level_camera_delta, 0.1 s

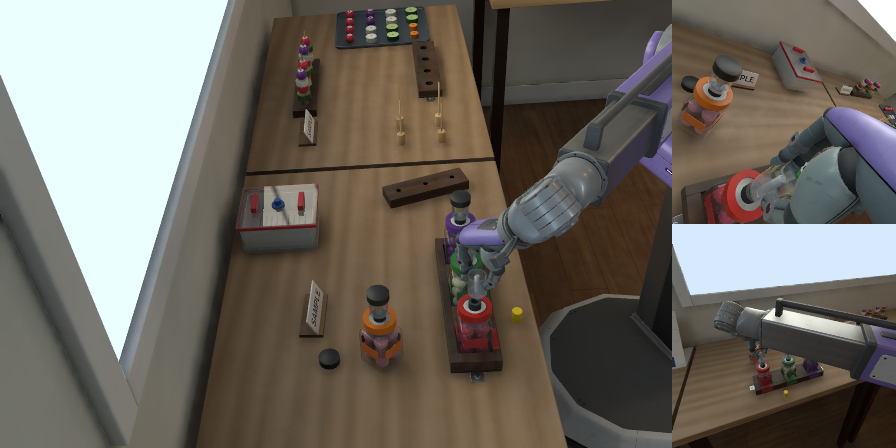R 157 885 907, 0 100 1, -66 0 75, 24, tips 15 27 122, 24 66 123, 6 66 123, -8 28 65, -17 31 57. Base. Camera 1071, -5 64 77, 100 9 0

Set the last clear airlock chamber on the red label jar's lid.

R500499501499500501485t502517495i498489498m500492497r500500499l501500501 B500500500
